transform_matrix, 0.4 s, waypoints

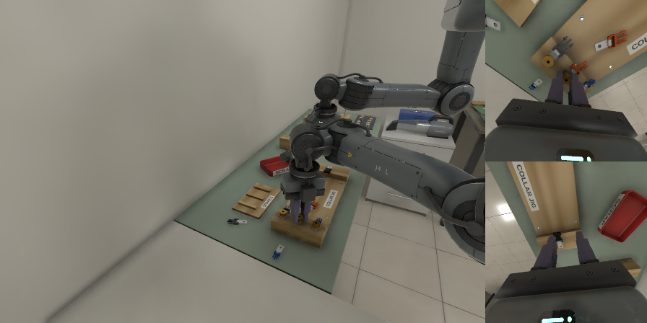R 312 -132 924, 0 0 -100, 100 0 0, 38. L 281 137 858, 0 0 -100, -77 -64 0, 16. Base. Camera 139 614 1279, 48 -74 -47, -85 -53 -4
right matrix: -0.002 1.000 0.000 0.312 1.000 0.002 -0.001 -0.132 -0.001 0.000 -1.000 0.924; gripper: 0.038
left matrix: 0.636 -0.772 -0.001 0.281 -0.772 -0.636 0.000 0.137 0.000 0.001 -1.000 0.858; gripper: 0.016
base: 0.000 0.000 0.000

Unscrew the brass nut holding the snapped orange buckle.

right matrix: -0.002 1.000 0.000 0.311 1.000 0.002 -0.001 -0.132 -0.001 0.000 -1.000 0.923
left matrix: 1.000 -0.021 0.000 0.281 -0.021 -1.000 -0.001 0.137 0.000 0.001 -1.000 0.857; gripper: 0.027
